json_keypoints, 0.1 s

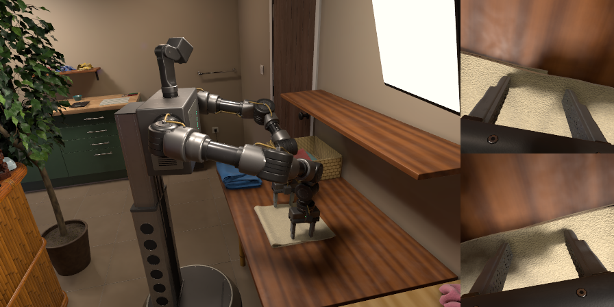R 553 -218 27, -7 -1 -100, -98 -18 7, 66. L 509 11 26, -7 -1 -100, 98 19 -7, 66. Base. Camera 339 -1200 822, -5 92 -40, 100 3 -6
{"right": {"points": [561.0, -216.2, 146.7, 595.0, -209.8, 24.0, 510.7, -225.7, 29.9]}, "left": {"points": [518.1, 12.0, 145.9, 551.6, 19.3, 23.1, 467.2, 3.2, 29.3]}, "base": [0.0, 0.0, 0.000]}

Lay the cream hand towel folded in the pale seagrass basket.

{"right": {"points": [560.9, -216.1, 134.5, 595.1, -209.7, 11.9, 510.9, -225.9, 17.7]}, "left": {"points": [517.9, 12.2, 134.7, 551.7, 19.3, 12.0, 467.4, 3.2, 18.0]}}
